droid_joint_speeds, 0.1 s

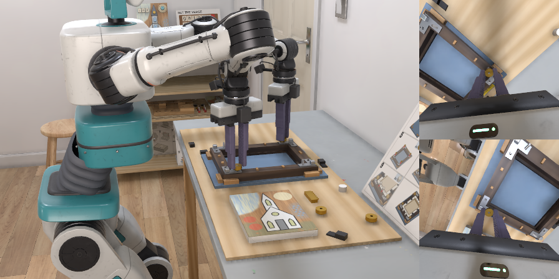R joints 114 34 -118 125 -81 68 157, 347 -126 848, 0 0 -100, 95 30 0, 24. L joints 94 12 -98 69 -84 84 -166, 538 46 848, 0 0 -100, 68 73 0, 24. Torso joints 295. Base. Camera 18 -1316 1350, 20 92 -33, 98 -22 -3

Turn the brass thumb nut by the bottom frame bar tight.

[0.00, 0.03, 0.00, 0.01, 0.00, 0.00, 0.13, 0.70, 0.00, 0.00, 0.00, 0.00, 0.00, 0.00, 0.00, 0.70, 0.000, 0.000, 0.000, 0.00]
